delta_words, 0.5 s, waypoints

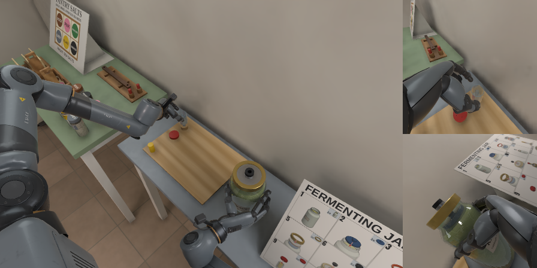R 95 721 360, 26 8 96, 96 -1 -27, 96, tips 17 -14 121, 29 109 122, 6 105 125, -18 104 121. L -141 750 724, 53 83 19, 46 -9 -89, 32, tips 17 -13 123, 27 -80 125, 6 -44 74, -13 -40 67. Base. Camera 1630, -5 77 63, 100 6 0

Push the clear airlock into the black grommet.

R right 0 tipaway 0 close 6t500532503i507477506m502486501r491492502 L right 13 down 20 away 4 tipaway 0 close 1t500501500i500500500m500500500r500500499 B500500500
